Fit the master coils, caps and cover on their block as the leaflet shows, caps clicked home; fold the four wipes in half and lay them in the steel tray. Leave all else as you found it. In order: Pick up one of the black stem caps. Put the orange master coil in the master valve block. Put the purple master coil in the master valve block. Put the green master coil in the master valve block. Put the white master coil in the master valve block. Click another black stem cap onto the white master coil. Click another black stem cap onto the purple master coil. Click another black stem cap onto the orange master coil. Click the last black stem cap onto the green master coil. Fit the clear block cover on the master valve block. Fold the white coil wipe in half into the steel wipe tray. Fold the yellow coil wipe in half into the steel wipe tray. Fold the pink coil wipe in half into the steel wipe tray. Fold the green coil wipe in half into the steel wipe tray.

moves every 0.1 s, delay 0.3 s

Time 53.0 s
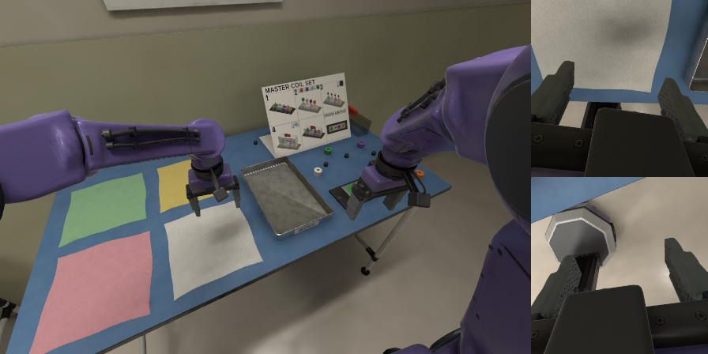C544 R569608334500600500596500527094e542510266 L474619343500600500596500528094e444529273 E484544

hold
E502510
E508535
E515566
E520587
E520588
E515566
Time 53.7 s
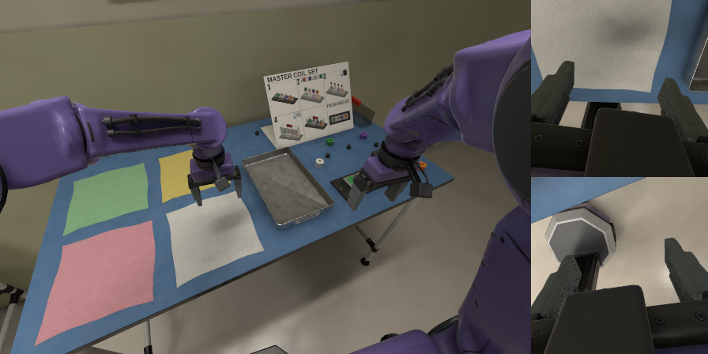C548 R571607333500600500597500526094e542509267 L476618344500600500597500526094e445528274 E485548

hold
hold
hold
hold
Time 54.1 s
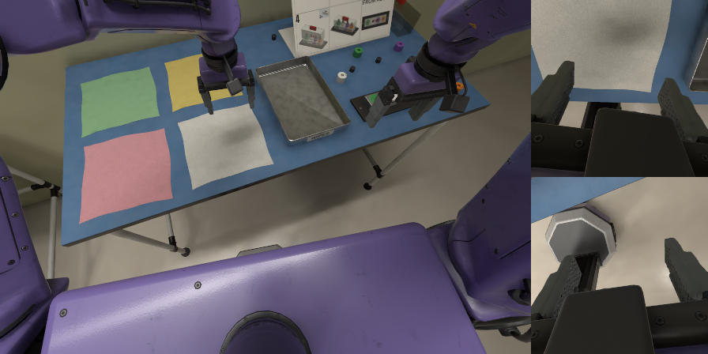C567 R578602332500600500598500518094e545504268 L484612351500600500598500519094e448523284 E490567

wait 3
E490496
E467488
E435478
E401466
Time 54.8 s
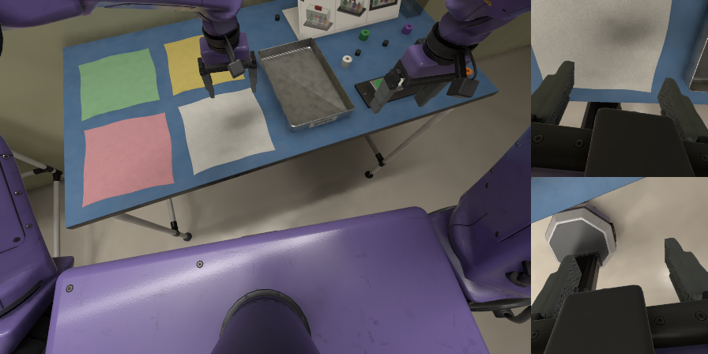C569 R579601332500600500598500517094e545503268 L485612352500600500598500518094e448522285 E490569

E372457
E353450
E346448
E351450
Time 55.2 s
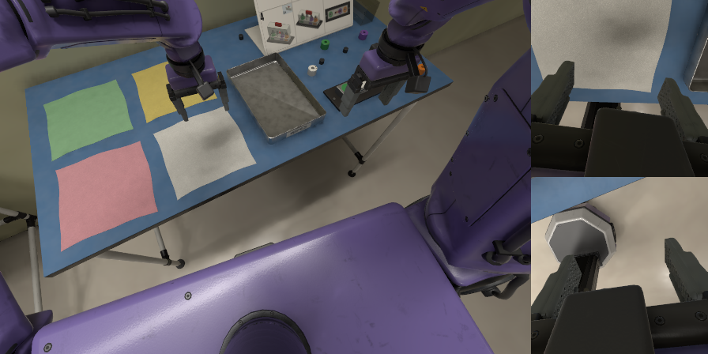C565 R557602344500600500593500538094e538504275 L462613343500600500592500538094e440523270 E478565

E368455
E395464
E430476
hold
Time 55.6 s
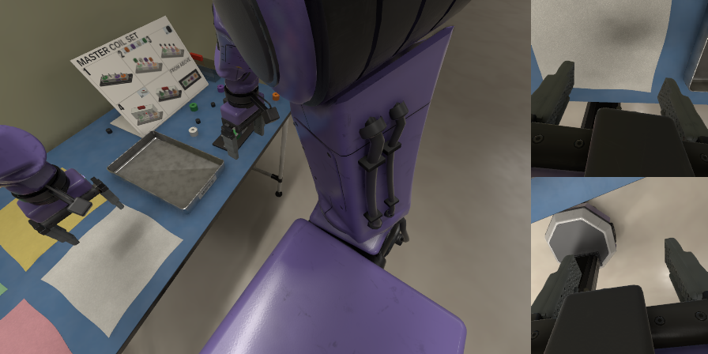C553 R484605351500600500553500585094e509508282 L407616294500600500553500585094e432527222 E442553

hold
hold
hold
hold
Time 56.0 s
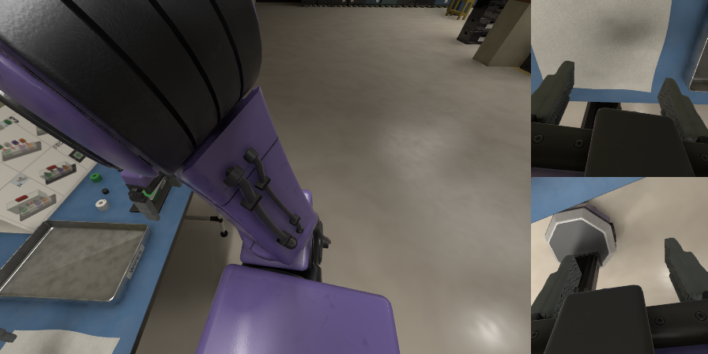C545 R443608333500600500519500598094e491510279 L392618253500600500519500598094e441529194 E421545

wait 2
B500500498
B502500493
B504500485
B505500477
B506500469
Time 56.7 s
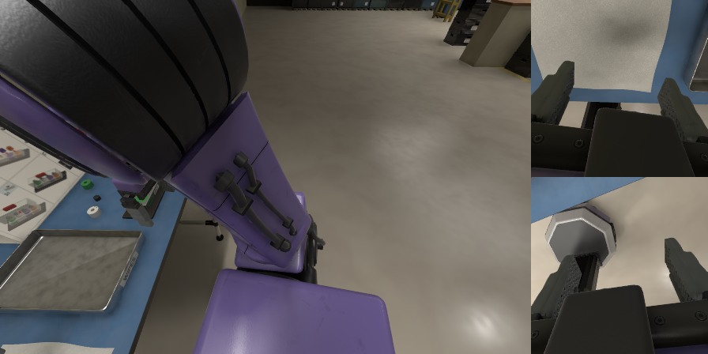C545 R442608332500600500517500599094e490510278 L392619250500600500517500599094e442529193 E420545

R501500501 B508500462
L501500501 B510500455
R501500501 L500500501 B512499448
B513499442
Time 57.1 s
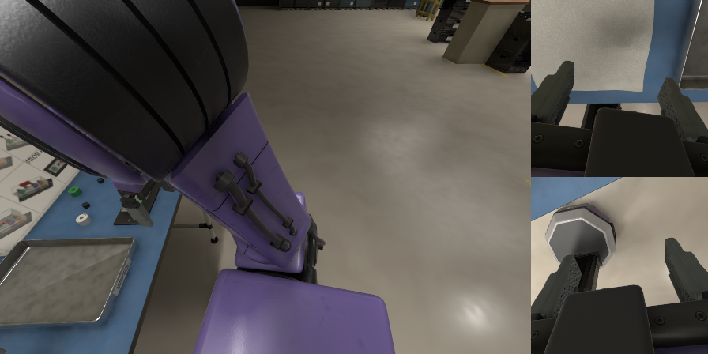C545 R442608332500600500517500599094e490510278 L392619251500600500517500599094e442529193 E420545

L500500502 B514499437
B515499433
B516499428
B517499423
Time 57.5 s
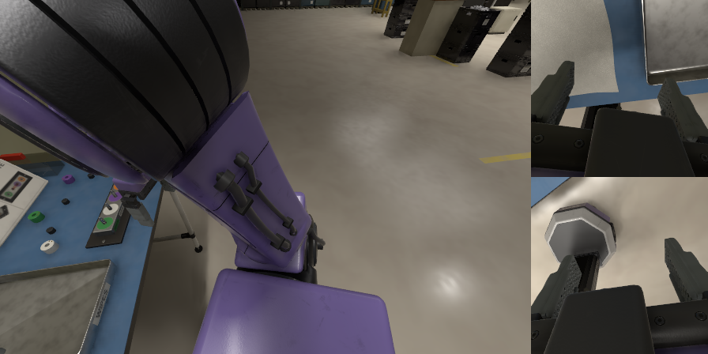C545 R442608332500600500517500599094e490510279 L392619251500600500517500599094e442529193 E420545

B518499419
R501500501 B519499417
B519498415
B520498413
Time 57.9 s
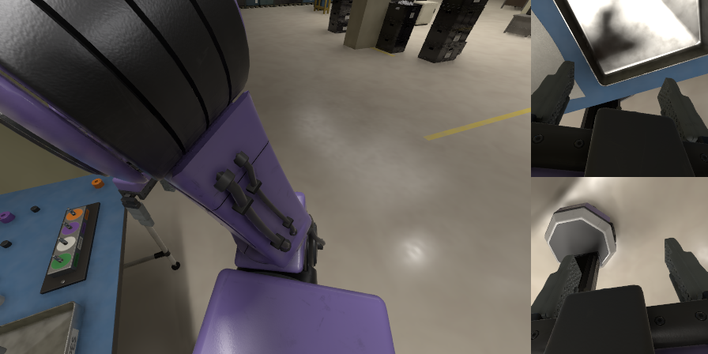C545 R442608332500600500517500599094e490510279 L392619251500600500517500599094e442529193 E420545

B520498412
B519498413
B519498413
B519498415
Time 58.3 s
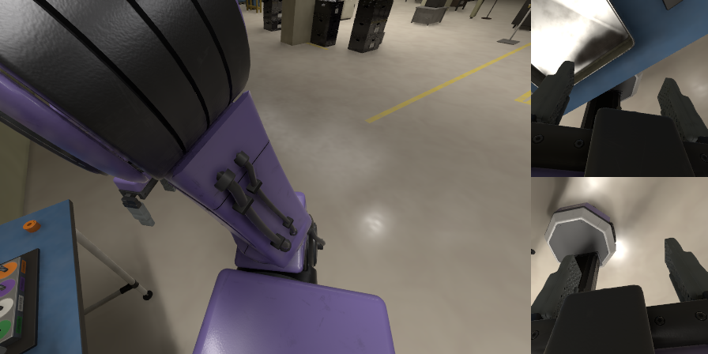C545 R442608333500600500517500599094e491510279 L392619251500600500517500599094e442529193 E420545

B519498418
B518498420
B517498423
B516499427
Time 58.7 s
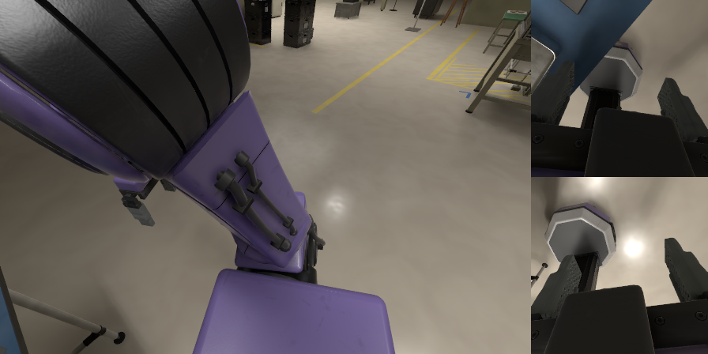C545 R442608332500600500517500599094e490510279 L392619251500600500517500599094e442529193 E420545

B516499432
R500500499 B515499436
B513499441
B511499448
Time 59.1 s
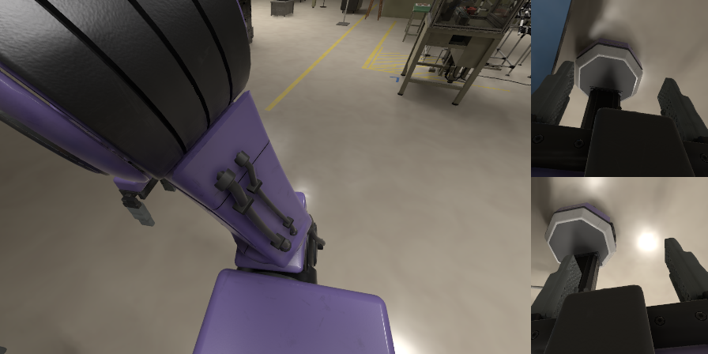C545 R442608332500600500517500599094e491510278 L392619251500600500517500599094e442529193 E420545

B510499454
L501499499 B509499461
R500499499 B507499468
B505499476
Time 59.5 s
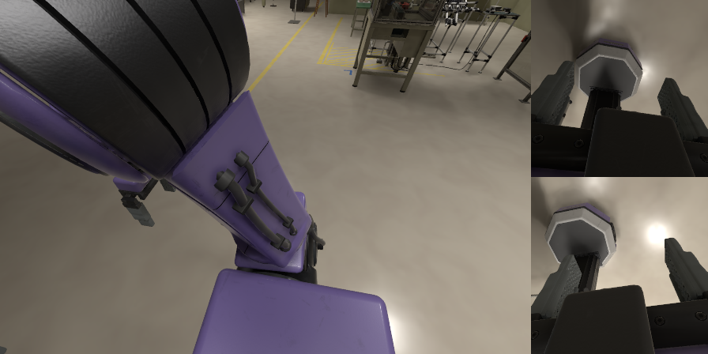C545 R442608332500600500517500599094e491510278 L392619251500600500517500599094e442529193 E420545

L500500498 B503499483
R500499499 B502499491
hold
R499500499
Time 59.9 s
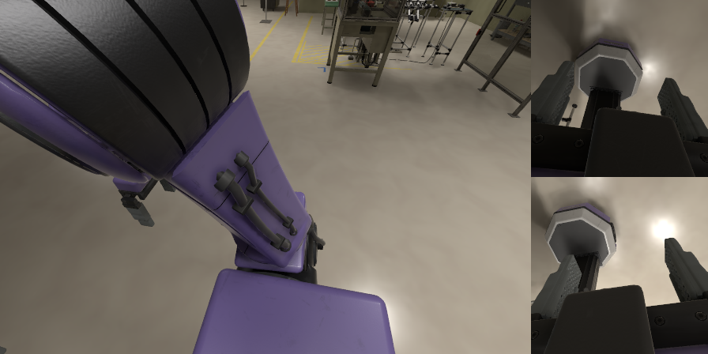C545 R442608332500600500517500599094e491510278 L392619251500600500517500599094e442529193 E420545

hold
hold
L500500500
hold
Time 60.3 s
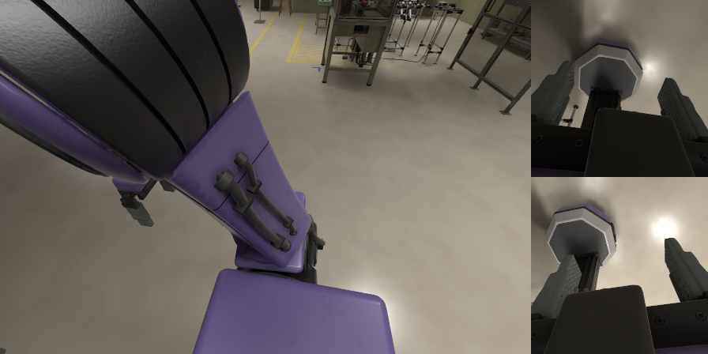C545 R442608332500600500517500599094e490510278 L392619251500600500517500599094e442529193 E420545

hold
B500500500 E505500
E519500
E541499
E567498
E594498
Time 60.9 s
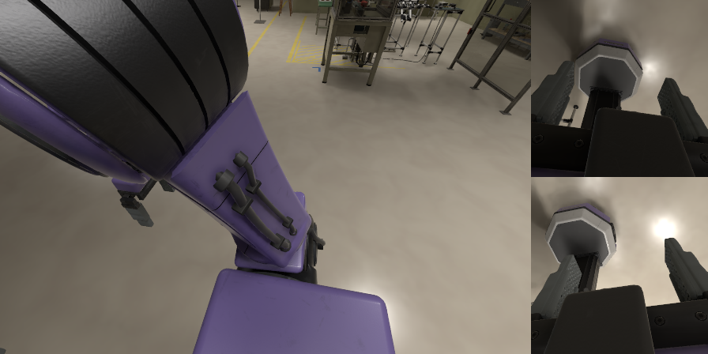C545 R442608332500600500517500598094e490510278 L392619251500600500517500599094e442529193 E420545

E619497
E641497
E658496
E671496
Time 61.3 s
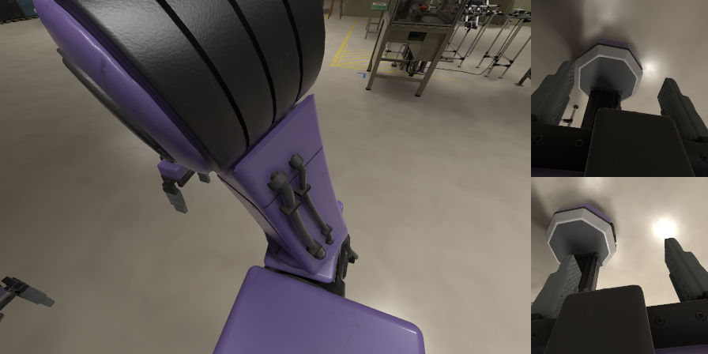C545 R466608344500600500539500592094e501510281 L399619276500600500539500592094e435529209 E433545

E680496
E683496
E681496
E674496
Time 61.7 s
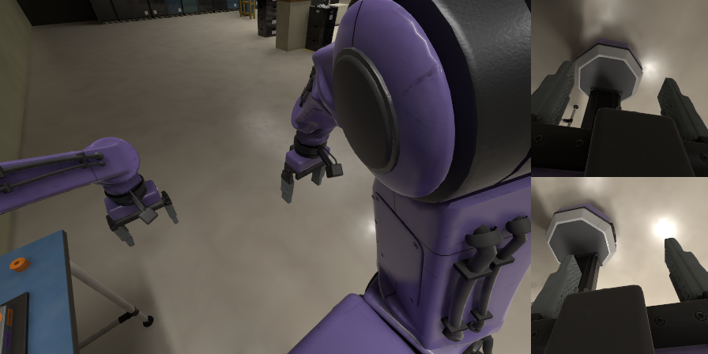C544 R541608346500600500586500551094e531510274 L446619331500600500586500552094e435529255 E469544

E662497
E646497
E625497
E601498
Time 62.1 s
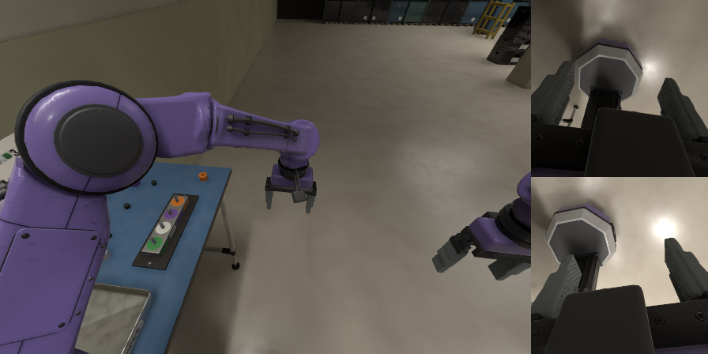C543 R611609291500600500597500477094e554511245 L532619345500600500598500478094e472530298 E513543

E574498
E545499
hold
hold
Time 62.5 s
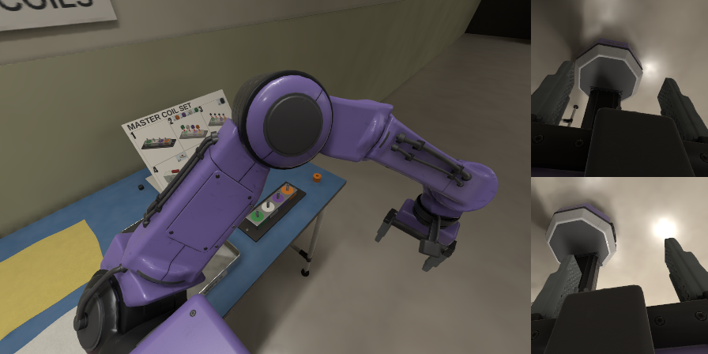C542 R626609225500600500570500428094e554511217 L589620313500600500570500429094e513530306 E546542

hold
hold
hold
hold
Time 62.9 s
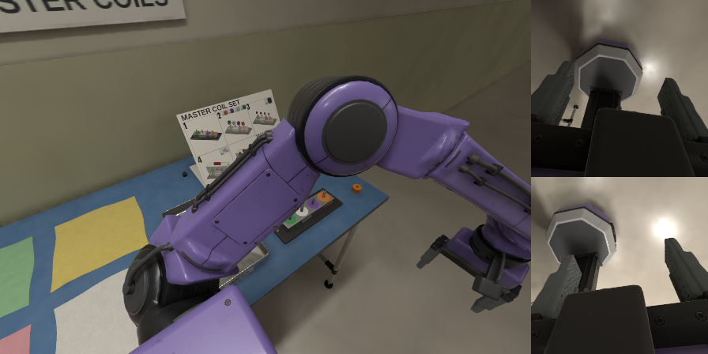C542 R624609207500600500558500419094e552511210 L601620299500600500558500419094e525530304 E555542

L494500506
L486500514
L475500526500499500500
L466500535500498500500
L460500541
L458500543500498500500
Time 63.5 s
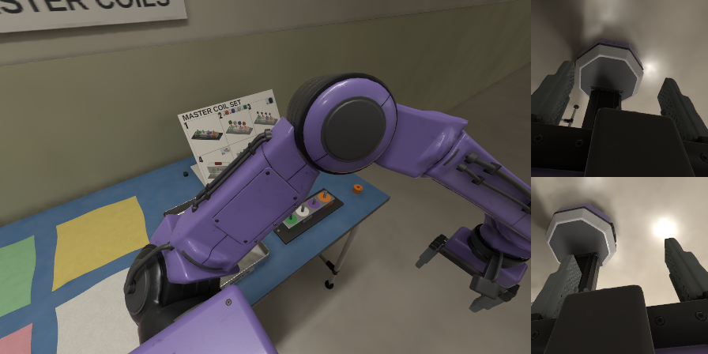C542 R624609206500600500558500418094e551511210 L600620301500600500558500419094e523529305 E555542

L457500543e465489525
L457500543500498501500
L457500543
L457501544500498501500
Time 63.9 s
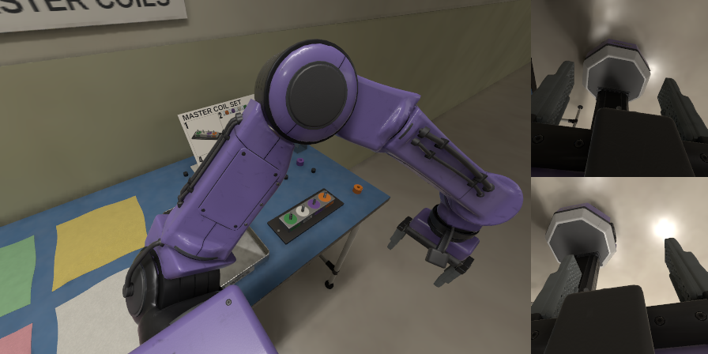C542 R624609206500600500558500418094e552511209 L588620313501600500560500420094e514524311 E555542

L457501543
L457501543500498500500
L456500541e462499518
L455500541500498501500e461500517
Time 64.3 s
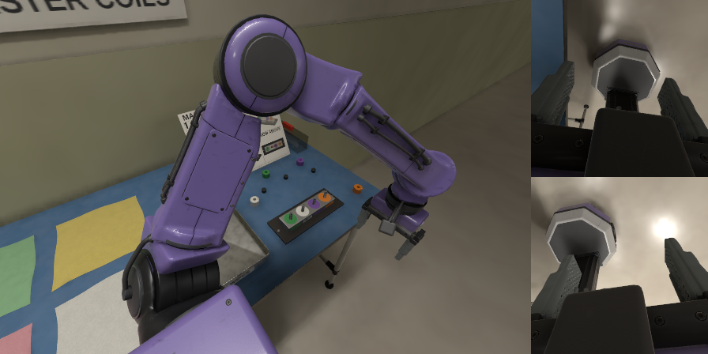C542 R624609206500600500558500418094e552511209 L573620327500600500561500421094e502521319 E555542

L453501539501498501500e461501514
L452501538501498501500
L451502536
L450501534500498501500
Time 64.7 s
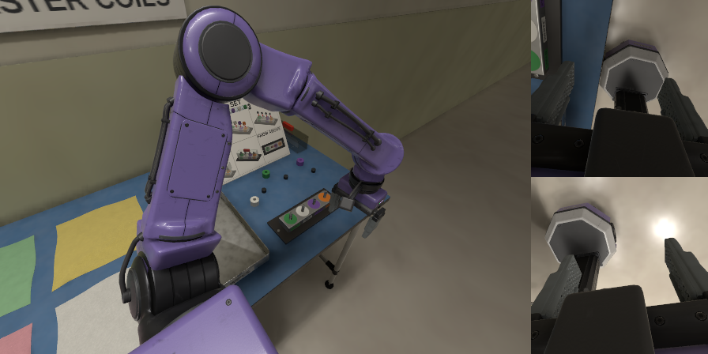C542 R624609206500600500558500418094e552511210 L559620341501600499563499422094e489520325 E555542

L450501533501498500500
L450502530501498500495e465500498
L454502526e492485478
L459502522501499499500e515476465
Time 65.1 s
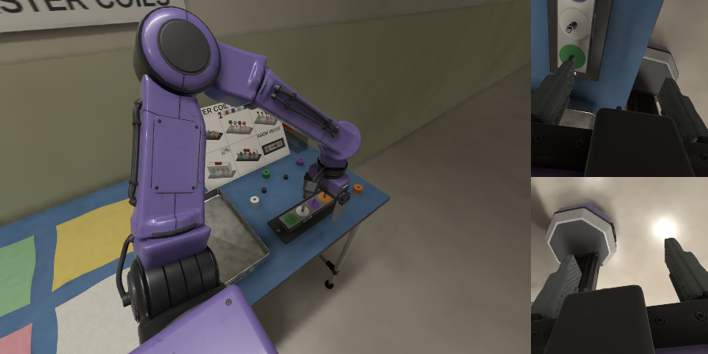C542 R624609206500600500558500418094e552511210 L543620353500600500564500423094e476521328 E555542

L463500521502498499497e528473459
L460499522503498498500e526480465
L454500524504498498497e520486472
L449501525e513491480
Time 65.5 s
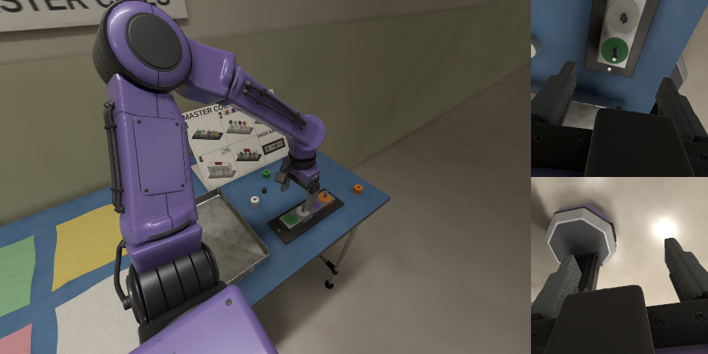C542 R624608206500600500558500418094e552511209 L527622362501600500565499424089e471518323 E555542

L446502524503499498496e507495487
L445502521503499498500e503497493
L445502519503498498497e499498497
L444502518503498498500e496500500
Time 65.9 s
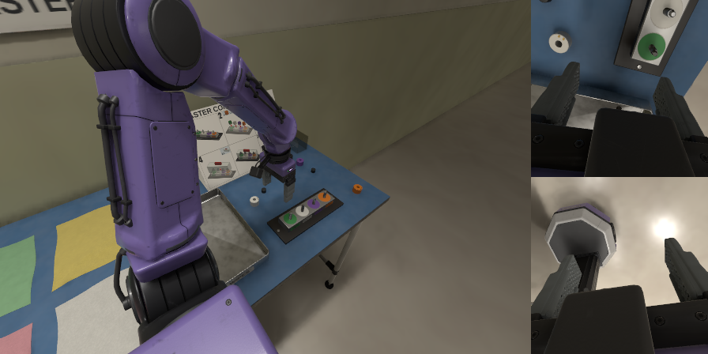C542 R624609206500600500558500418094e551511210 L512622370504600503567500426083e477512314 E555542

L443502518503498498496e494501504
L442503518503499498500e492503506
L442503517503499498497e490504509
L442503517502499498500e488506511
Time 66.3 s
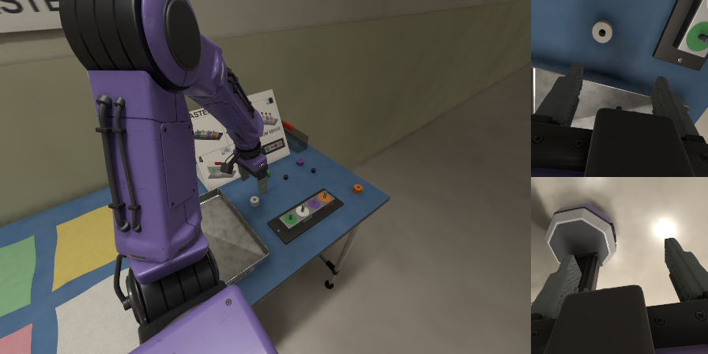C542 R624609206500600500558500418094e552511210 L494622376507600506568500427076e477512312 E555542

L443503516502498498497e486507513
L444503517502498498500e484508515
L445504518503498498497e486510517
L447504519503499498500e489512520
